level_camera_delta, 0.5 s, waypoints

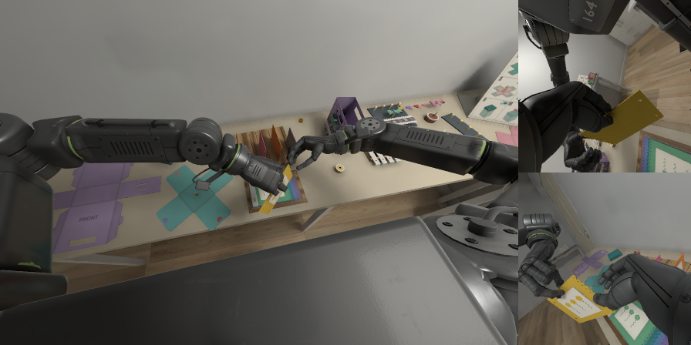R 99 397 256, -64 36 -67, -72 1 69, 17, tips 13 24 105, 18 53 105, 3 54 105, -10 54 102, -23 56 92. L 38 384 176, 39 90 19, -81 23 55, 0, tips 12 -34 104, 20 -42 105, 5 -44 105, -8 -35 47, -18 -35 43. Base. Head -12 60. Camera 1419, 0 87 50, 100 0 0

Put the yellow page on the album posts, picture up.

R482515475498508502499t500500500m500499500r500500500l500500500 L500500500t502486495i497507497m500505497r500501501l500500500 B500500500 E500500
